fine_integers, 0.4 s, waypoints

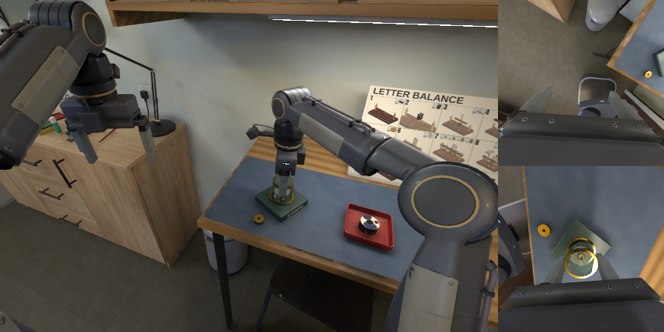R 530 -107 87, 0 0 -100, 98 -19 0, 57. L 453 248 236, 0 0 -100, 0 -100 0, 110. Base. Camera 60 -2 498, 80 -2 -60, -3 -100 0
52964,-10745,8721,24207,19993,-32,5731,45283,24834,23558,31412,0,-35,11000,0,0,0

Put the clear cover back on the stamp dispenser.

52954,-10674,7650,24193,19995,-4,5235,45292,24829,23552,31415,0,-9,11000,6,-1,0
